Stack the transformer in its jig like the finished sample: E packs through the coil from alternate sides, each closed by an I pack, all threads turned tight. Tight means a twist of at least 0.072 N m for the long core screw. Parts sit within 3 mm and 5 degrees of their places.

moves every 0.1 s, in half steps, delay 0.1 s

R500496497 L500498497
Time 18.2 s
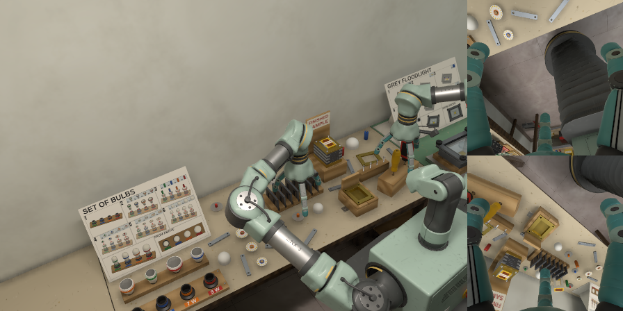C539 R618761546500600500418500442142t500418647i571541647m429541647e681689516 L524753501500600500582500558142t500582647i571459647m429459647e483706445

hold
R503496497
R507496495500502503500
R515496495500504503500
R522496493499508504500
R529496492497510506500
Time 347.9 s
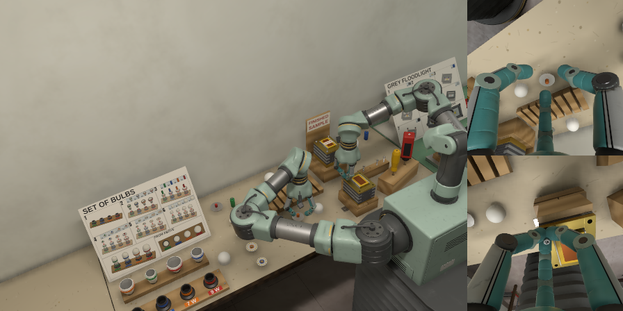C539 R577801569500600500594500467000t500494646i507504646m493504646e644719573 L526799527500600500410500456038t500527647i523486647m476487647e482750474

R506500500
R506500503499500501500i484492489
R504500504m517492490
R502500504
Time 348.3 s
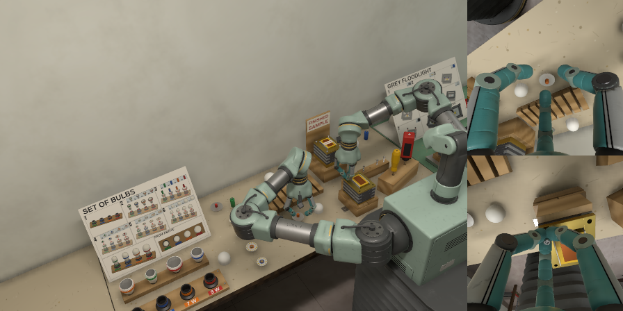C539 R577802570500600500594500467000t500495645i507504646m493504646e644719573 L526799527500600500410500456038t500527647i523486647m476487647e482750474

R499500501i484492490
R496500499
R496502496
R495500493
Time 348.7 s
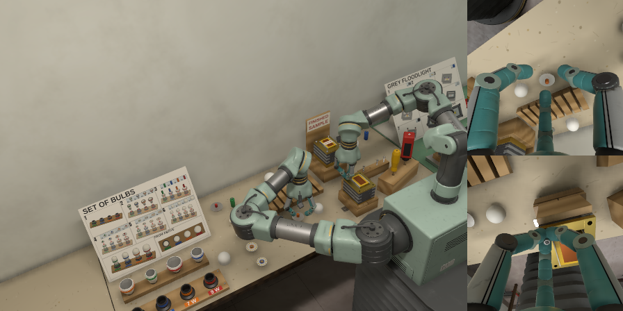C539 R577802570500600499594500467000t500495645i507504646m493504646e644720573 L526799527500600500410500456038t500527647i523486647m476487647e482750474

R497500492
R501500490
R505500491
R507500493
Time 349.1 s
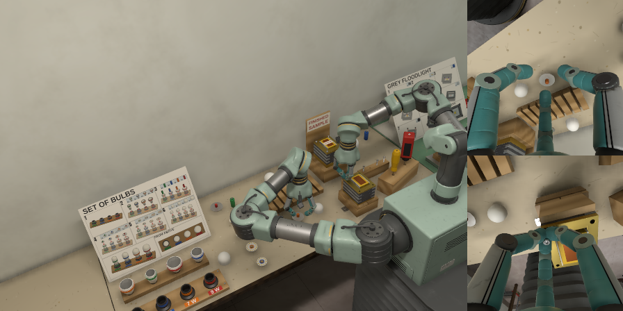C539 R576802569500600500594500467000t500495645i507504646m493504646e643720573 L526799527500600500410500456038t500527647i523486647m476487647e482750474

R510500495
R510500498
R510500501
R509500502
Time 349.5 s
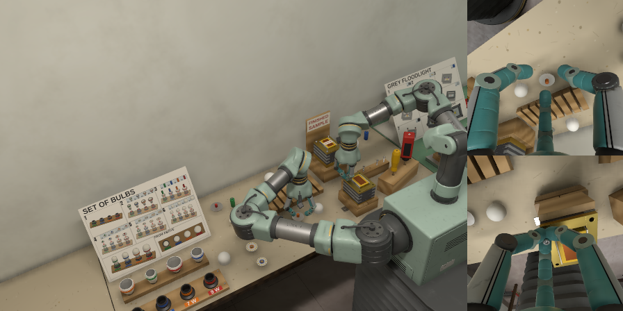C539 R577802569500600500594500467000t500494645i507504646m494504646e644719573 L526799527500600500410500456038t500527647i523486647m476487647e482750474

R507500504
R503500506
R500502506
R497502503
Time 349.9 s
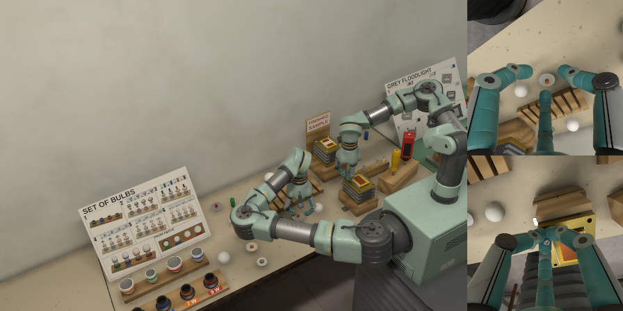C539 R578802569500600500594500467000t500494645i507504646m493504646e645720573 L526799527500600500410500456038t500527647i523486647m476487647e482750474

R497500500
R498500496
R500500494
hold
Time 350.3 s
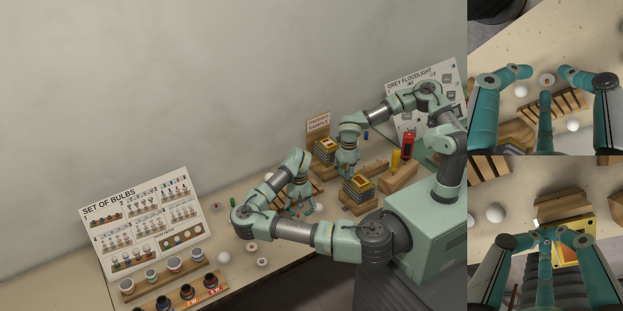C539 R577802570500600499594500467000t500495645i507504646m493504646e644720573 L526799527500600500410500456038t500527647i523486647m476487647e482750474

Rt500509495i483493490m517493489
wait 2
R504502498
R504504498501498499500
R504506498
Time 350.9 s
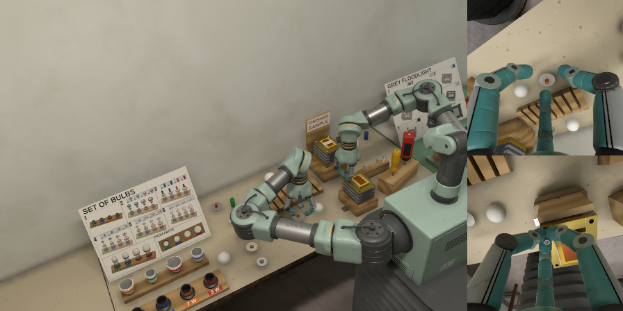C539 R577802569500600500594500467000t500495645i507504646m494504646e644720573 L526799527500600500410500456038t500527647i523486647m476487647e482750474

hold
R501498499500500500500
hold
hold
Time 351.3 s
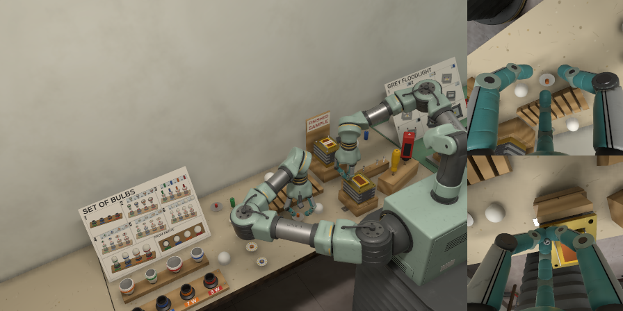C539 R577802569500600500595500468000t500495645i507504646m494504646e644719573 L526799527500600500410500456038t500527647i523486647m476487647e482750474

hold
hold
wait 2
R503498497
R503496497
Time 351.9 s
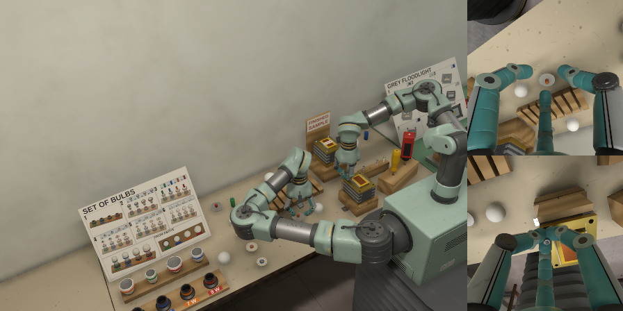C539 R577802569500600500595500468000t500495645i507504646m494504646e644719573 L526799527500600500410500456038t500527647i523486647m476487647e482750474

R503494497
R500494497
R501496496i482493489
R503496494
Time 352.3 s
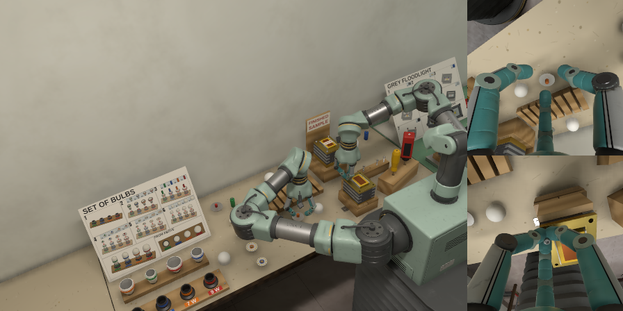C539 R577801569500600500595500467000t500495645i507504646m494504646e644719573 L526799527500600500410500456038t500527647i523486647m476487647e482750474

R506496497
R507496498
R507498501
R506498503
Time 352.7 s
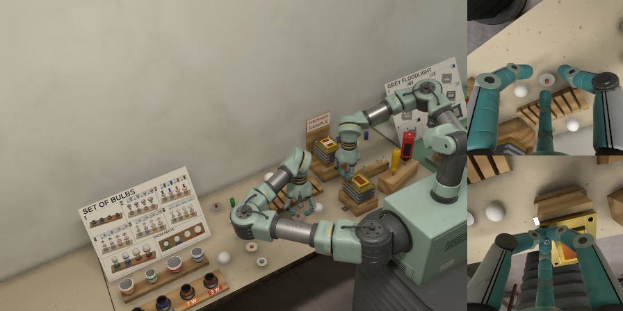C539 R577801569500600500595500468000t500495645i507504646m494504646e644719573 L526799527500600500410500456038t500527647i523486647m476487647e482750474

R502498504
R499498501
hold
R500498497
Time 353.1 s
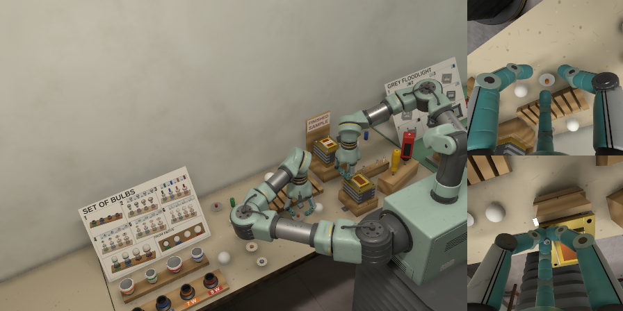C539 R577801570500600500595500468000t500495645i507504646m494504646e644719573 L526799527500600500410500456038t500527647i523487647m476487647e482750474

R503500497
R503502497
R503504497
R503504497
